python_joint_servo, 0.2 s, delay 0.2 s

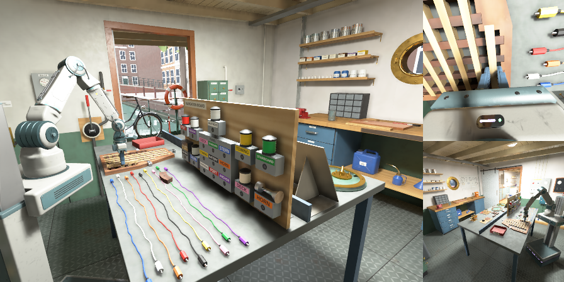R joints -4 39 -28 125 43 26 -5, 437 -132 909, -1 1 -100, -80 -60 0, 15. Torso joints 612. Base. Camera -723 -799 1348, 96 11 -25, 11 -99 -2
arm.servo_j([-0.077, 0.680, -0.489, 2.189, 0.748, 0.456, -0.090])
arm.gripper.move(0.015)
torso.move(0.612)
base.move(0.000, 0.000, 0.000)

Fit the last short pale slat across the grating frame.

arm.servo_j([-0.063, 0.694, -0.473, 2.185, 0.759, 0.444, -0.100])
arm.gripper.move(0.000)
